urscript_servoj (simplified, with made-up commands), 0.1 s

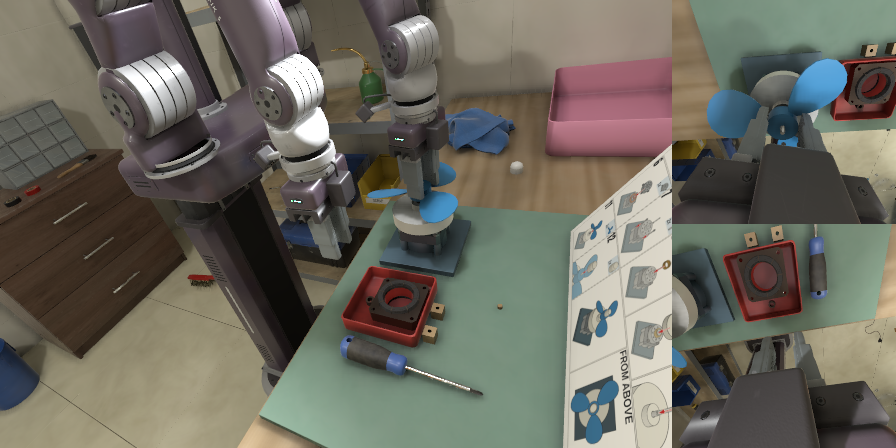R joints 5 15 28 125 1 12 -5, 329 -211 172, 1 0 -100, -1 -100 0, 26. L joints -31 29 31 88 1 32 15, 405 -22 157, -1 0 -100, -27 -96 0, 39. Torso joints 804. Base. Camera 584 -545 497, -49 66 -57, 87 43 -24
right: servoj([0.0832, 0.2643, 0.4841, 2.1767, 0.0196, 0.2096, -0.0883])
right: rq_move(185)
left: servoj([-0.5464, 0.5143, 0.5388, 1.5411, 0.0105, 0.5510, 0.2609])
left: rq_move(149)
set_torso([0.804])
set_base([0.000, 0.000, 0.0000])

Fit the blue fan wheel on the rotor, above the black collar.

right: servoj([0.0835, 0.2671, 0.4832, 2.1732, 0.0201, 0.2123, -0.0891])
left: servoj([-0.5476, 0.5321, 0.5485, 1.5342, 0.0031, 0.5260, 0.2683])
left: rq_move(177)
set_base([0.000, 0.000, -0.0001])
